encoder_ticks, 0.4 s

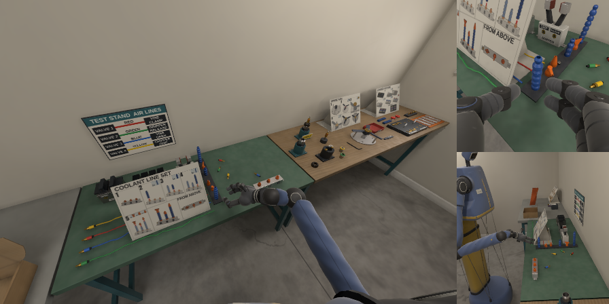R joints -1 24 -8 120 -62 -29 130, 641 -68 999, 48 69 -54, 82 -58 -1, 38, tips 0 -31 176, 15 29 178, -15 29 178. Torso joints 936. Camera 138 -16 1760, 75 -8 -66, -11 -99 0
2040,2316,1959,3409,1343,1717,3526,38,0,-31,176,15,29,178,-15,29,178,936

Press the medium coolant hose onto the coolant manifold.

2059,2291,1936,3361,1363,1710,3484,38,0,-31,176,15,29,178,-15,29,178,936
